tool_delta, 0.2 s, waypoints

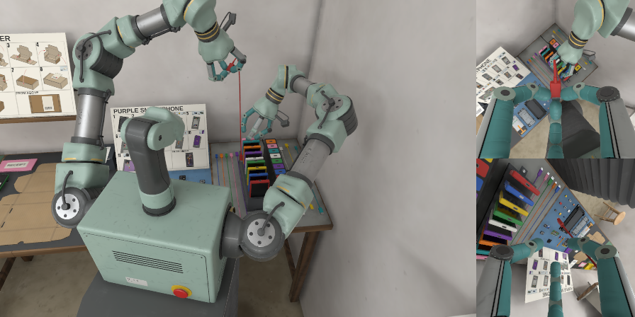R 54 665 899, -47 87 -16, -84 -50 -22, 43, tips 0 -30 146, 26 14 147, -26 14 147. L -22 397 836, 30 87 40, 95 -25 -17, 13, tips 0 17 133, 14 -8 133, -10 -6 130. Base. Camera 1002, 1 66 75, 100 -2 0

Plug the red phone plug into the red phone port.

R498502502500500500500t500500500i500500500m500500500 L500501501501500499487t500497498i497505497m500500500 B500500500
